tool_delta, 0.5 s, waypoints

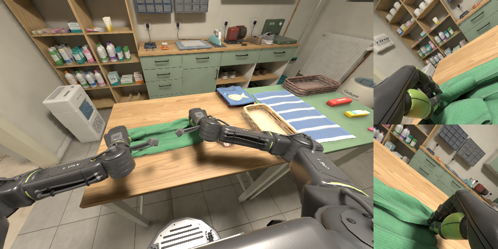R 27 442 455, -9 90 43, -20 -44 88, 0, tips 13 44 125, 22 51 126, 2 51 126, -13 48 122, -28 50 109. L -256 423 328, -24 88 41, 44 47 -76, 0, tips 16 -49 120, 21 -59 126, 3 -55 124, -12 -52 122, -28 -54 109. Base. Head -12 45. Camera 471, 0 71 71, 100 0 0

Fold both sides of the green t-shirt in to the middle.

R500498496500500500521t502487500i499511500m502511500r500515500l501515500 L499502496500500500527t499522504i500494499m501489501r500485500l500486500
